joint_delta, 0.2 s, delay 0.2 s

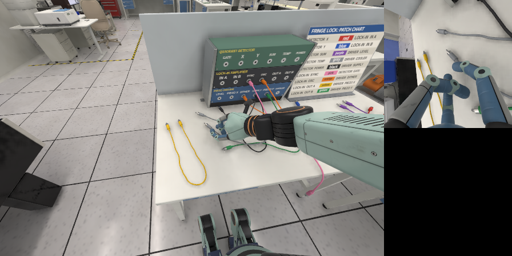R joints 12 -23 138 75 37 77, 409 60 907, 64 43 -64, -53 -37 -77, 26, tips 0 29 108, 15 9 146, -15 8 147. Torso joints 36. Base. Head -9 49. Camera 95 199 1276, 65 -10 -75, -15 -99 0

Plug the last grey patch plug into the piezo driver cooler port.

R465570483581457424499t500500501i500500500m499500500 B500500500 E499500
